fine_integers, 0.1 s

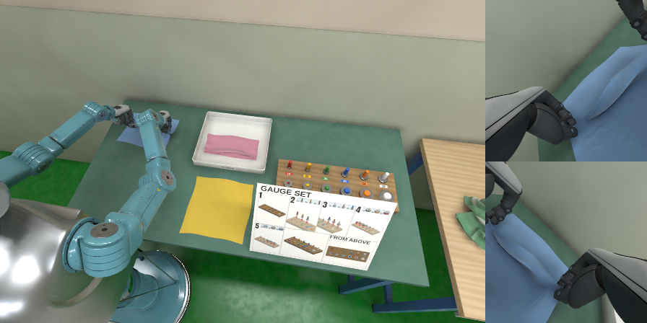R 665 -82 882, 3 0 -100, 100 -2 3, 0, tips 16 32 124, 21 46 124, 5 46 125. L 691 121 859, 3 -1 -100, -99 10 -3, 0, tips 15 -34 125, 22 -49 125, 5 -49 124. Base. Camera -23 -577 1834, 51 10 -86, 17 -99 -2
66500,-8210,88249,22233,21892,258,0,1566,3216,12446,2069,4642,12430,478,4559,12508,69087,12137,85860,-20981,23193,-348,14,1513,-3419,12499,2167,-4948,12513,464,-4918,12416,0,0,0

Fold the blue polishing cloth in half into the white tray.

66527,-8197,88215,22236,21893,255,0,1636,4173,12211,1992,3979,12211,445,4349,12345,69046,12167,86161,-20977,23189,-357,0,1616,-4707,12118,2062,-4274,12239,472,-4898,12389,4,-21,-1
